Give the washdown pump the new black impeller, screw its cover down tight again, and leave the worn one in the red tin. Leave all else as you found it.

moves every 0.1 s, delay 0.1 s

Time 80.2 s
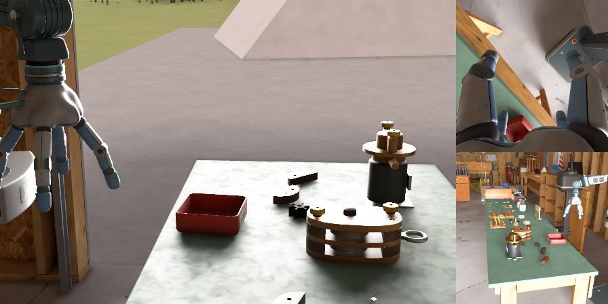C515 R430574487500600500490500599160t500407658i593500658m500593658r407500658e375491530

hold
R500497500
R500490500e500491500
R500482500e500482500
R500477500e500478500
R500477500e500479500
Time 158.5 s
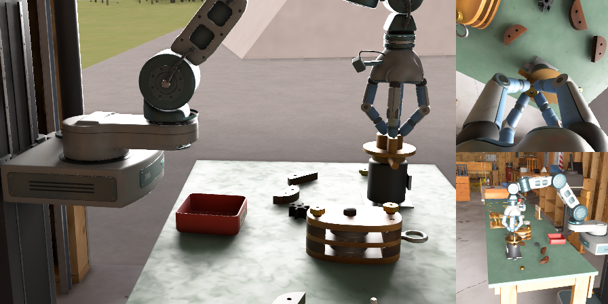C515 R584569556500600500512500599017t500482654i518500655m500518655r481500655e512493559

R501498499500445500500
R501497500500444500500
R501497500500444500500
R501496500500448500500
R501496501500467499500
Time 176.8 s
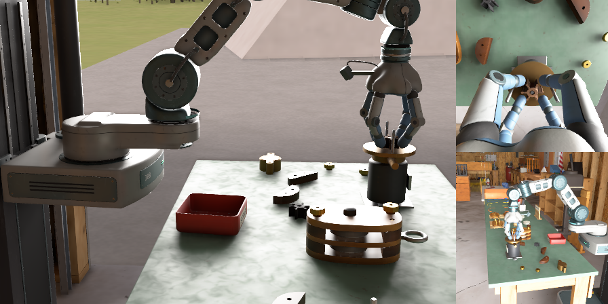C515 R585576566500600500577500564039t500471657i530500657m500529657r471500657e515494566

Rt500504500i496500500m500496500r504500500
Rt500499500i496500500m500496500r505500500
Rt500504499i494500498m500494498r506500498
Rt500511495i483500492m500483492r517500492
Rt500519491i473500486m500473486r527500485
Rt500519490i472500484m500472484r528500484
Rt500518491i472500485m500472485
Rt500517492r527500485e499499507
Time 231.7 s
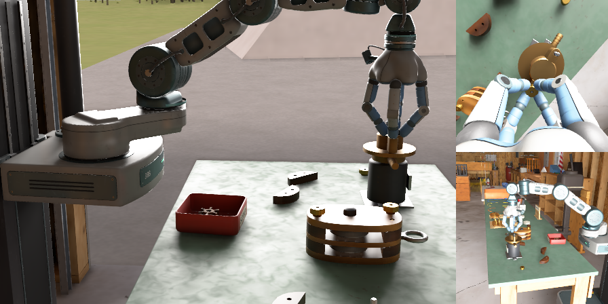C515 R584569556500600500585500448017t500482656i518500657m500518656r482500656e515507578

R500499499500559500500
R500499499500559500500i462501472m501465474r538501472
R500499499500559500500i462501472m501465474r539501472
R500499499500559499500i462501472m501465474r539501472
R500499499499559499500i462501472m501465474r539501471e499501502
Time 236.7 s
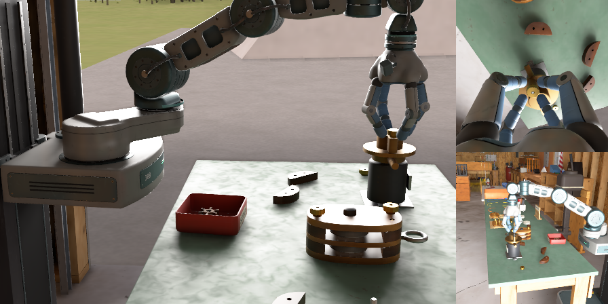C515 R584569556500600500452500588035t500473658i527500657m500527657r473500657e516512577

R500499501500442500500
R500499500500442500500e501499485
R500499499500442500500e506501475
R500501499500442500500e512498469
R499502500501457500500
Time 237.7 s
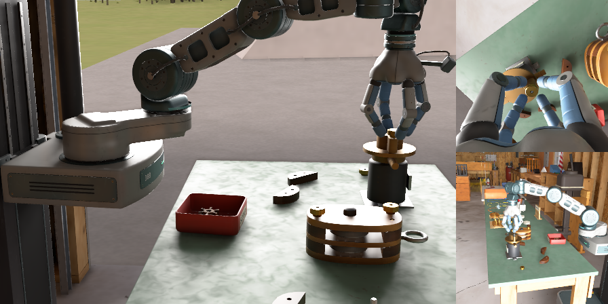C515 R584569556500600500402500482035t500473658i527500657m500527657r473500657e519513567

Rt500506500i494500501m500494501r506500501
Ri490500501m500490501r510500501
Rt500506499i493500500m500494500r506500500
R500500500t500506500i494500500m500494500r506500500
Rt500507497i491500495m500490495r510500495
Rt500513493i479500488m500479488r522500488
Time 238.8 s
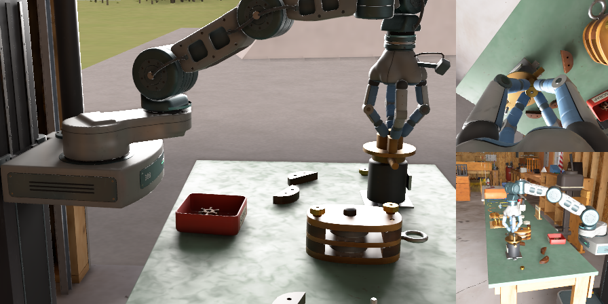C515 R584569556500600500404500529018t500482656i518500657m500519657r481500657e518513569

R500499500499559500500t500523485i464500474m500464473r537500473
R501499500499559500500t500526483i461500470m500460469r540500469
R501499500499559500500t500527483i459500468m500459467r541500467
R501498500500559500500t500528481i458500465m500457465r543500465
R501498500500559500500m500457464r543500464
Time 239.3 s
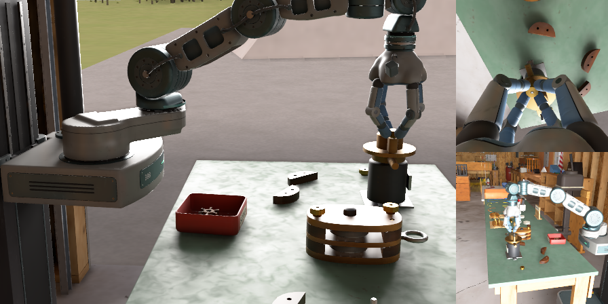C515 R584569556500600500483500598017t500482656i518500657m500518656r482500657e516512575

R501499500499559500500
R501498500499559500500i457500464e502507508
R501498500499559500500
R501498500500559500500t500529480m500456463r544500463
R501498500500559500500
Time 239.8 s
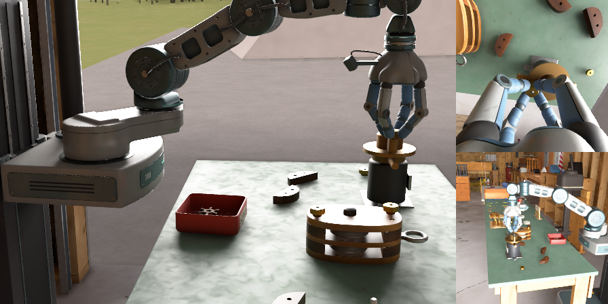C515 R584569556500600500580500560017t500482655i518500656m500518656r482500657e516514579

R501499500500559500500e499498501
R501498500499558500500
R501498499500558500500e498495498
R501498500500559500500
R501498500500559499500e499501500
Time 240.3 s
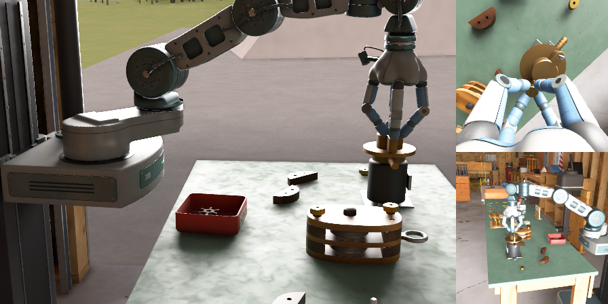C515 R584569556500600500590500457017t500482655i518500656m500518656r482500657e517513580

R501498500500559500500e495487494
R500498500500559500500e496481493
R500498500500558500500
R500498500500555499500
R500498499500553499500e503517505
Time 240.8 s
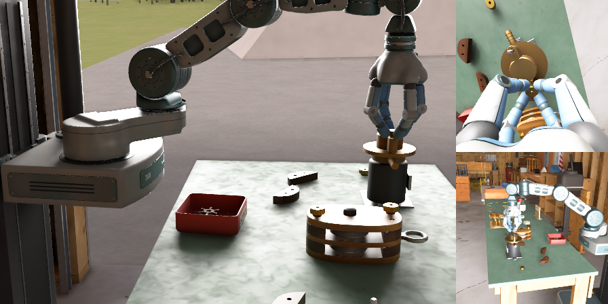C515 R584569556500600500504500400017t500482655i518500656m500518656r482500657e516509579

R500498500500554500500
R500498500500557500500
R500498499500559500500
R500498499500559499500
R500499499500559499500
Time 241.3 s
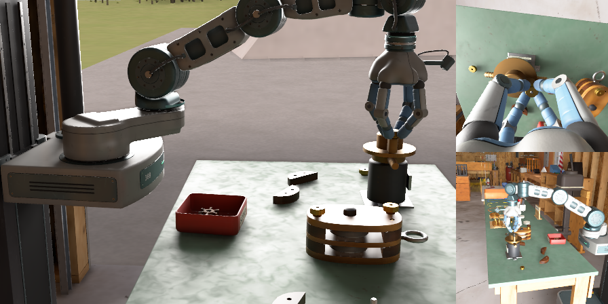C515 R584569556500600500416500446017t500482655i518500656m500518656r482500657e520514582

R500498500500559500500t500528481i457501464r544501463
R500498500500559501500
R500498500499557500500
R500498500499539500500
R500498500500516500500
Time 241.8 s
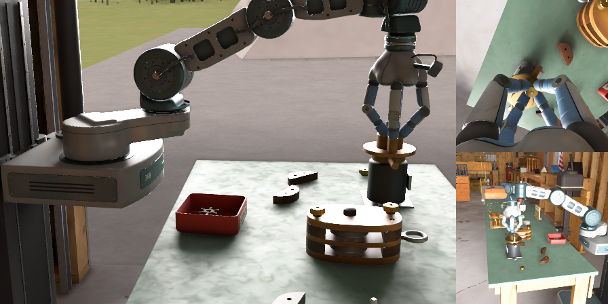C515 R584570556500600500411500546017t500482655i518500656m500518656r482500657e524513581

R500498500500503500500
hold
Rt500524485i462501470m500461470r539501470
R500498500500498500500t500511495i482501490m500482490r518501490
R500498500500497500500t500499500i501500500m500501500r499500500
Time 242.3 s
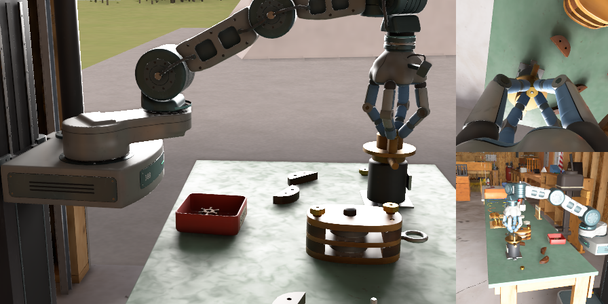C515 R584569556500600500415500552017t500482656i518500656m500518657r482500657e524513581

R500499500500494500500t500497500i503500500m500503500r497500500
R500499500500488500500t500496500i504500500m500504500r496500500
R500499500500472500500t500496499i503500499m500503499r497500499
R500500500500454500500t500498500
R500500499500445500500t500498500i503500500m500503500r497500500
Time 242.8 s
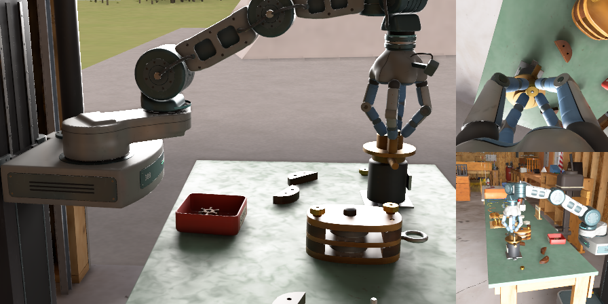C515 R584569556500600500403500523027t500477656i523500656m500523657r477500657e523513582

R500500500500442500500t500498502i503500501m500503501r497500501
R500500500500442500500t500497501i503500501r497500501
R500500500500442500500t500498501m500502501
R500499499500442499500
R500499499501442500500t500499500
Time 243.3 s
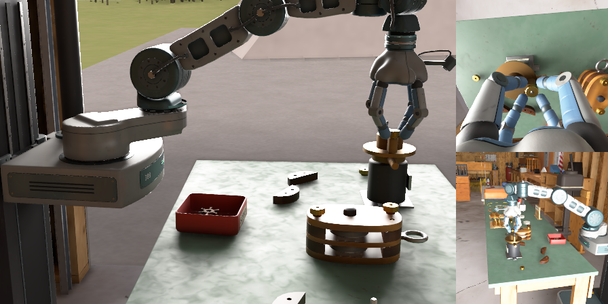C515 R584569556500600499434499425033t500474657i526500657m500526657r474500657e519512581

R499500500501442500500i501500500
R500500500500442500500
R500499500500442500500e499501498
R500498499500442500500
R501500500500442500500e501506501
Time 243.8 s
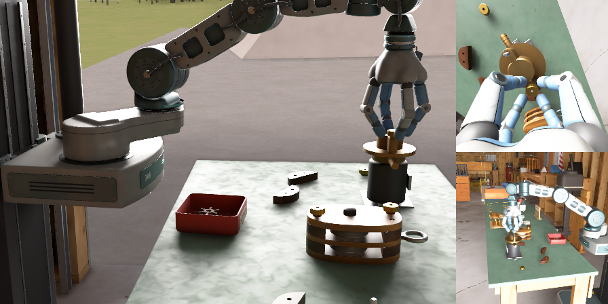C515 R584569556500600500535500406034t500473657i527500657m500526657r474500657e516511580

R500499500500442500500
R500501501500442500500e501504500
R500501500500442500500e501503500
R500500500500442500500
R500500500500442500500
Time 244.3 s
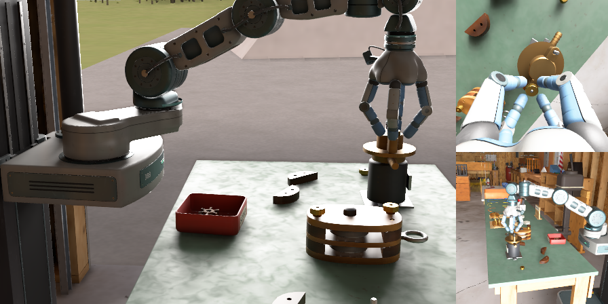C515 R584569556500600500599500486034t500473657i527500657m500527657r474500657e516513579

R499500499500442500500
R500500500500442500500
R500500501500442500500
R500500499500442500500e500499497
R500500499500442500500
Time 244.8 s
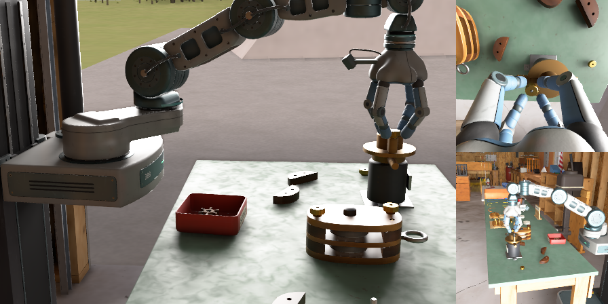C515 R584569556500600500559500581034t500473657i527500657m500527657r474500657e516513576

R499500501500442500500e499499500
R500500499500442500500e499500505
R500500501500442500500
R500499501500442500500e500500501
R500500498500442500500e500503503
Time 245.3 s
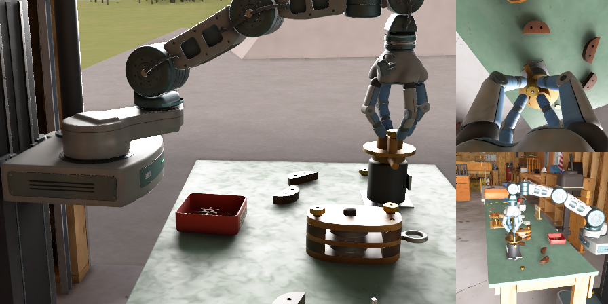C515 R584569556500600500457500590034t500473657i527500657m500527657r474500657e516513576

R500499500500442500500
R500498501500441500500e504502487
R500500499500441500500e509502476
R500501499500443500500e513500472
R499501499501462500500
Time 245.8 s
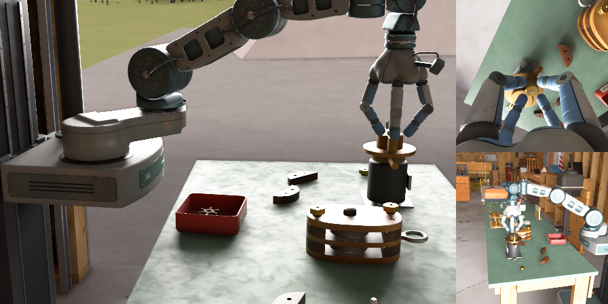C515 R584569556500600499400500504034t500473657i527500657m500527657r474500657e519513568

R499501500501484500500e506497488
hold
hold
Rt500502500i497500500m500496500r503500500
Rt500510500i490500500m500495500r505500500
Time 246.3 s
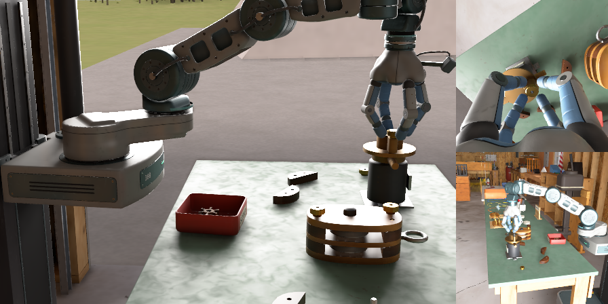C515 R584569556500600500402500480034t500473657i527500657m500527658r474500657e521513565

Rm500495500
Rt500504500i496500500m500495500r505500500
Rt500499500i501500500m500495500r505500500
Rt500501500i499500500m500499500r502500500
Rt500512495i482500492m500485492r514500493
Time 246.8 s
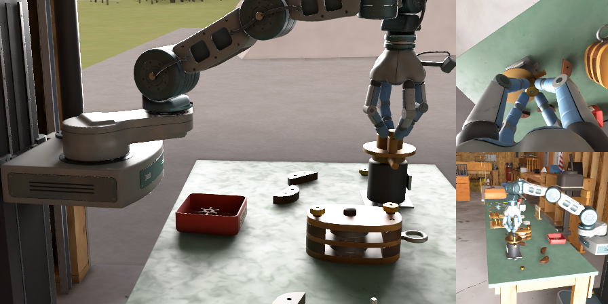C515 R584569556500600500402500480022t500479658i521500658m500521658r479500658e521513565

Rt500522488i468500480m500470481r529500482
R500500500500502500500i469500480
R500499500500519500500t500518490i472500483m500473484r526500484
R500499500500541500500t500517491i474500484m500474485r525500485
R500499500500554500500t500518490i472500483m500473483r526500484
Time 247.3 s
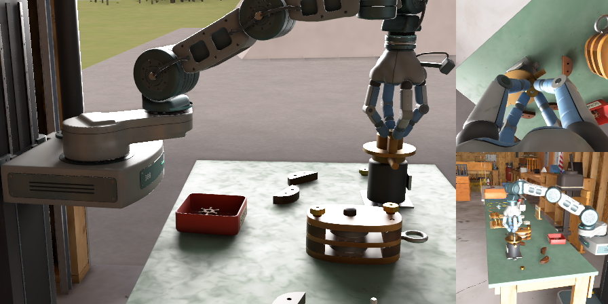C515 R584569556500600500400500509018t500482656i518500657m500519657r481500657e520513567

R500499500500558500500t500520488i469500480m500470480r529500481
R500499500500558500500t500522487i467500477m500467478r532500478
R500499500500557500500t500523486i465500476m500466476r533500477
R500499501499557500500i465500475
R500499501499557500500m500465476
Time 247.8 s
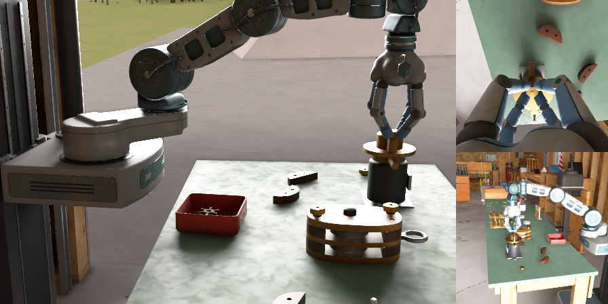C515 R584569556500600501460499592017t500483656i518500657m500519657r481500657e517512573

R500499501499557500500
R501499501500557500500i464500475r534500477e497496514
R501499501500557500500
R501499501499556500500e501498507
R501499500499550500500
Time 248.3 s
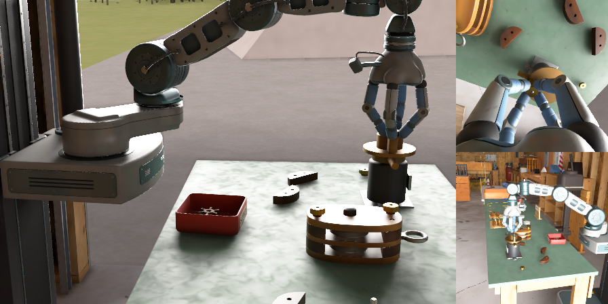C515 R584569556500600500560500580017t500483656i518500657m500519657r481500656e516510578

R501499500500542500500e503516507
R501499500500538500500
R501499500500543500500
R501499500500551500500
R501499499500556500500
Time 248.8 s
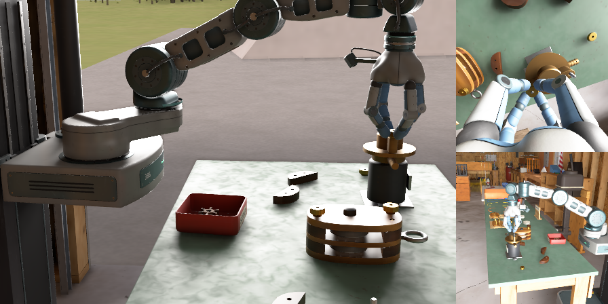C515 R584569556500600501600500509017t500483656i518500657m500519657r481500657e518514581

R501499499499557500500
R501499499499557500500
R501499499499557500500
R501499499500557500500
R501499499500557500500
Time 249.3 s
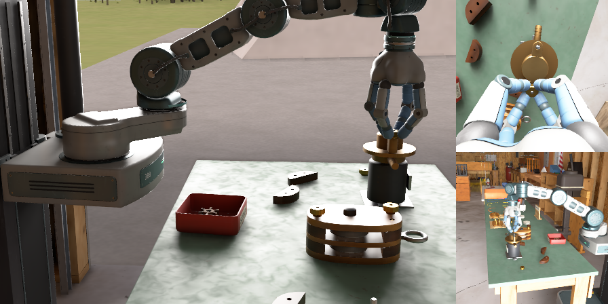C515 R584569556500600500556500417017t500483656i518500657m500519657r481500657e522513582

R500499499500557500500
R500499499500557500500
R500499499500557500500
R500499499500557500500i465499475m501466476r533499476
R500499499500558501500i465499475m501466476r533499476
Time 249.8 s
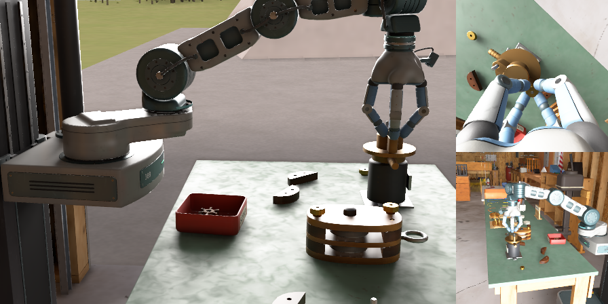C515 R584569556500600500455500410017t500483656i518500657m500519657r481500657e526514581

R500499499500558501500i464499475m501465476r534499476e502498496
R500499499500557500500i464499474m501465475r534499476
R499499499500557500500i464499475m501465475r534499476e498499500
R499499499500557500500i464499474m501465475r534499476
R499499500500557500500i464499474m501465475r534499475e500500500
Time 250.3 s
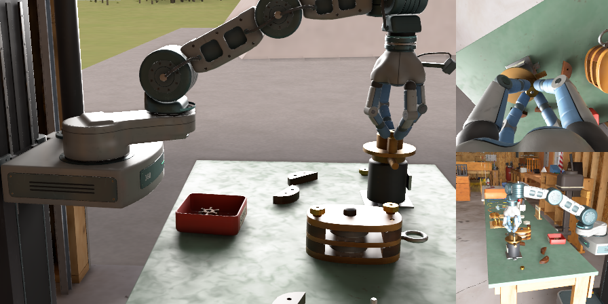C515 R584570556500600500400500495017t500482656i518500657m500519657r481500656e527513579

R499499499500551500500i464499474m501465475r534499476
R499499500500542500500i464499474m502464475r535499475
R500499500500527500500i463499474m502464475r535499475e500500500
R500499500500512500500i463499474m502464475r535499475
Ri463499474m502464474r535499475
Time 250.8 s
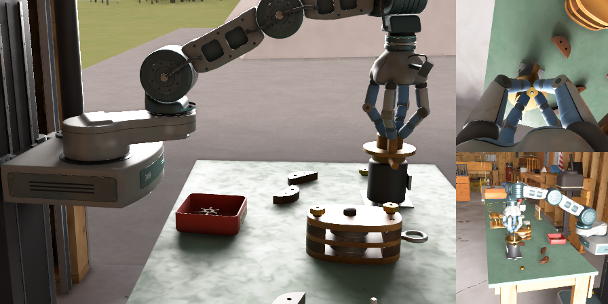C515 R584569556500600500415500552018t500482656i518500657m500519657r481500657e527513579

Ri463499473m502464474r535498475
Rt500521487i466499477m502467477r532499478
Rt500510495i484499492m501484492r516499492
Rt500499500i501500500m500501500r499500500
Rt500497500i503500500m500503500r497500500
Rt500496500i504500500m500504500r496500500
Rt500487500i514500500m500512500r488500500
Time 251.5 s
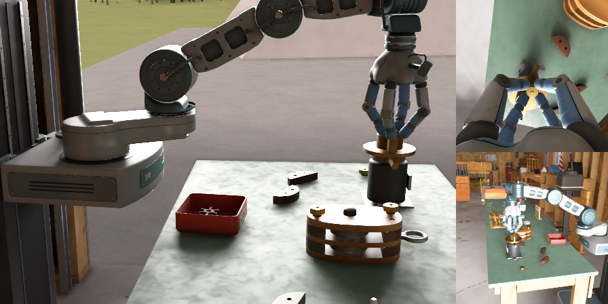C515 R584569556500600500415500553024t500480657i521500658m500523658r478500657e527513579

R500500501500501500500t500485501i515500500m500513500r486500500
Rt500489501i511500500m500510500r490500500
Rt500496500m500504500r496500500
Ri501500500
hold
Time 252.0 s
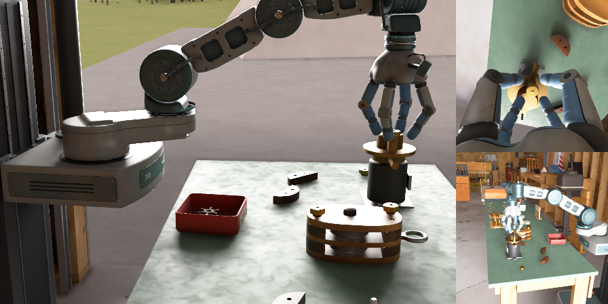C515 R584569556500600500416500554050t500466657i535500658m500535658r466500657e527513579

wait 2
R499499499
R499498499
R500489501500495500500
R500478504500488500500
R499478514500474500500
R499487526500459500500
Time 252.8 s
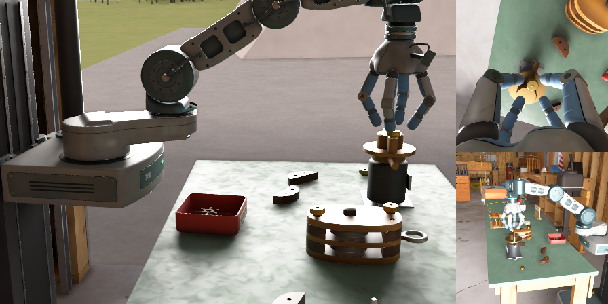C515 R584562558500600500407500536050t500466657i535500658m500535658r466500657e524506579

R500495536500449500500
R500498538500447500500
R499499537501447500500
R500500536501447500500
R500500536500447500500
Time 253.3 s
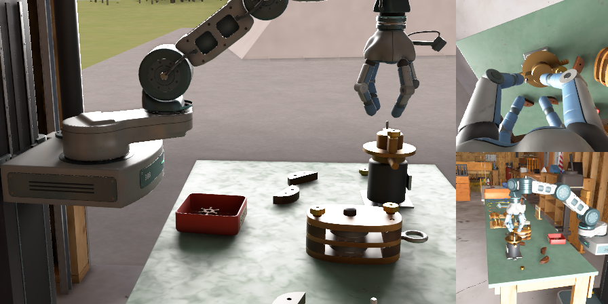C515 R584561578500600500417500444050t500466657i535500658m500535658r466500657e519505591

R499500536500447499500
R499500536500448499500
R500501536500448500500
R500503535500447500500
R499507534501447500500
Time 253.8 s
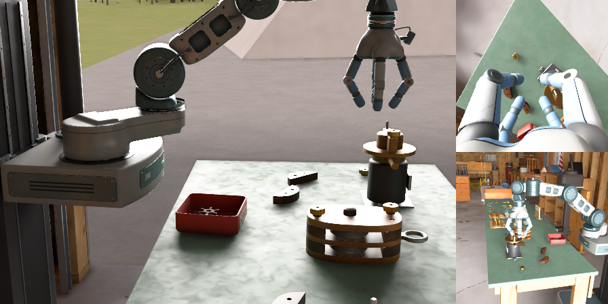C515 R584562597500600500501500400050t500466657i535500658m500535658r466500657e515505602

R499513533501447500500
R500520529500447500500
R501527522500448500500
R500531516500448500500e495534507
R500534509501447500500e497539505
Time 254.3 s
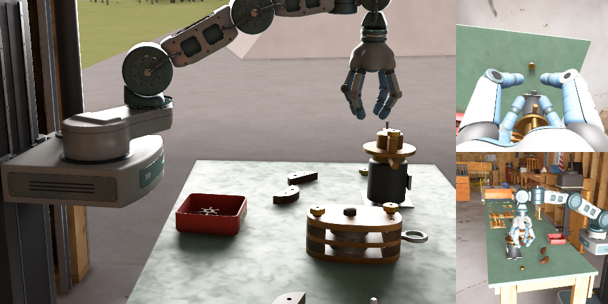C515 R584574611500600500584500446050t500466657i535500658m500535658r466500657e513517610

R499535503501447499500
R500535501500449499500
R500534500500452500500
R500526500500463500500
R501520499500477500500
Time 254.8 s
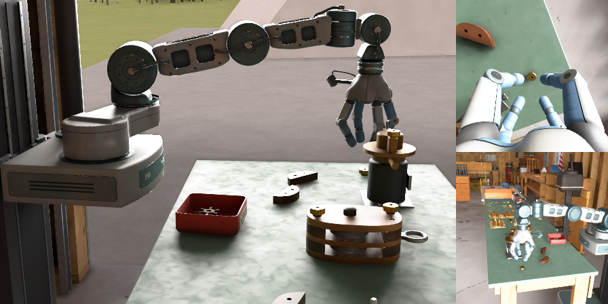C515 R583591612500600500595500530050t500466657i535500658m500535658r466500657e512533609

R500511501500489500500
R499503501500496500500
hold
R500499500
R501500500
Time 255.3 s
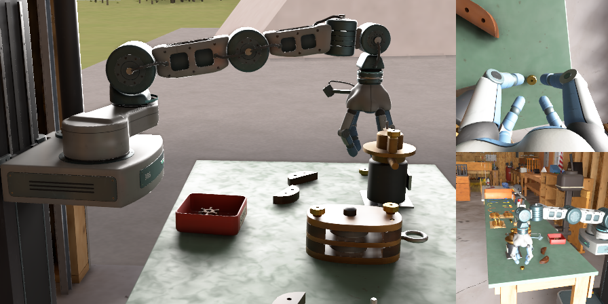C515 R583594612500600500592500540050t500466657i535500658m500535658r466500657e512534610

R500508499e499499499
R499519499e499497500
R499524500
R500522500
R500516500
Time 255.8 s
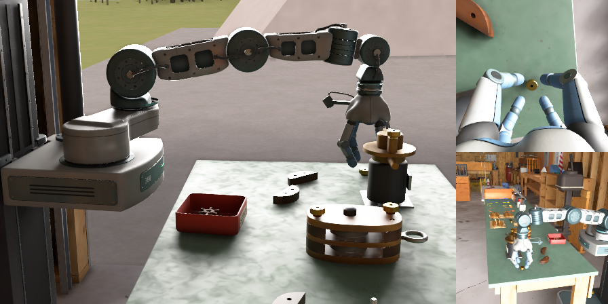C515 R583603612500600500592500540050t500466657i535500658m500535658r466500657e511535610

R500511500
R500506500
hold
hold
Rt500501500i497500500m500498500r502500500
Rt500511500i488500500m500488500r511500500
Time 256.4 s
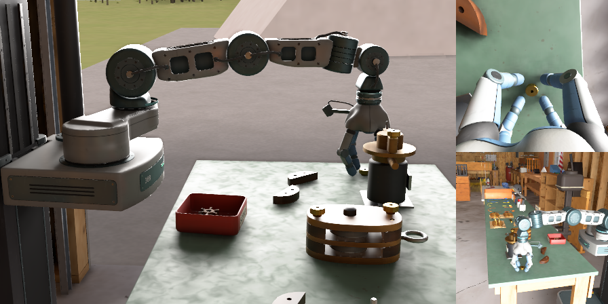C515 R583606612500600500592500540049t500466657i534500658m500534658r466500657e511536610

Ri488500500m500488500r511500500
Rt500511500i488500500m500488500r512500500
Rt500504500i497500499m500497499r504500500
Rt500511495i482500491m500482491r517500492
Rt500505500i495500500m500495500r505500500
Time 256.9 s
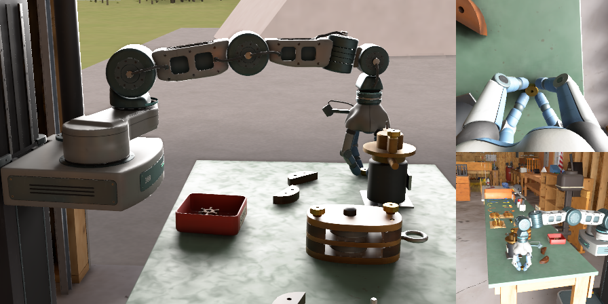C515 R583606612500600500592500540023t500479657i521500656m500521656r479500657e511536610

Rt500504498i493500497m500493497r507500497
Rt500517491i474500485m500474485r527500485
Rt500529480i457500466m500457466r543500466
Rt500532478i454500461m500455461r546500460
R500491500i455500460m500455460
